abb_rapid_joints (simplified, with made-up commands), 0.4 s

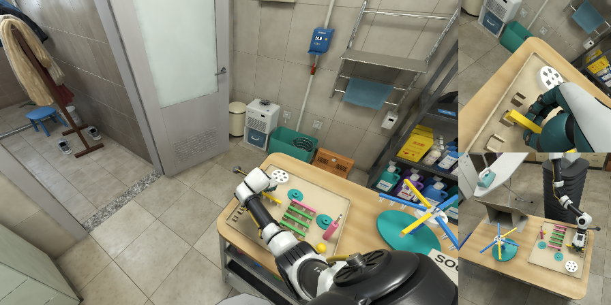R joints 16 16 66 -19 -65 69, 475 -456 43, 0 0 -100, 42 -91 0, 11, tips 15 33 124, 24 59 126, 6 59 125, -10 40 66, -21 39 59. Torso joints 440. Base. Head -30 42. Camera 64 -46 790, 64 -37 -67, -50 -87 0
MoveAbsJ [15.6,15.9,65.9,-19.2,-65.4,68.9], v10, fine, tool0;
g_MoveTo 11.2;
Set_thumb [15.1,32.7,124.0];
Set_index [24.0,58.7,125.7];
Set_middle [6.0,59.0,125.4];
Set_ring [-9.9,40.1,65.8];
Set_little [-21.0,38.7,59.1];
Set_torso [440.2];
Set_base [0.0,0.0,0.0];
Set_head [-30.0,41.9];

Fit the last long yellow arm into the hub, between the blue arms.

g_MoveTo 0.0;
Set_thumb [16.5,47.2,120.2];
Set_index [22.4,50.0,123.3];
Set_middle [6.1,51.8,122.9];
Set_ring [-9.9,40.1,63.8];
Set_little [-21.1,38.9,58.7];
Set_base [-0.1,0.0,0.0];
